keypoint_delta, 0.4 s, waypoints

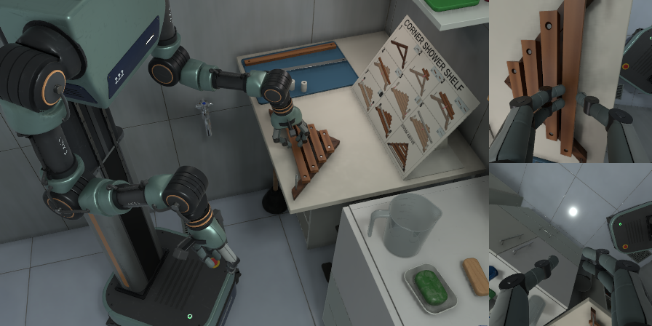R -95 933 520, 21 97 -13, -75 25 61, 36, tips 0 -27 145, 12 26 147, -12 26 147. L 99 1058 996, 23 97 4, -96 23 -16, 15, tips 0 17 145, 12 -15 146, -12 -16 146. Base. Camera 1098, -4 75 66, 100 5 0

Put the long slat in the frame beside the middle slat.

R500500500504499497497501503t500500500i500500500m500500500 L508491501474502495494503499t500504500i500495500m500495500 B500500500
